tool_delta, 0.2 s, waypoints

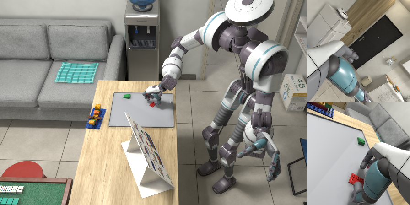R -5 1583 1692, 0 100 1, -82 0 58, 26, tips 24 26 134, 25 91 135, 9 54 92. L 416 1092 795, -71 16 -69, -70 0 71, 119, tips 21 14 152, 30 -130 154, 6 -130 154. Base. Camera 1616, 0 68 73, 100 0 0

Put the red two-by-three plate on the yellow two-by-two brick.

R500499512500500500501t500500500i500500500m500500500 L500500500t500500500i500500500m500500500 B500500500
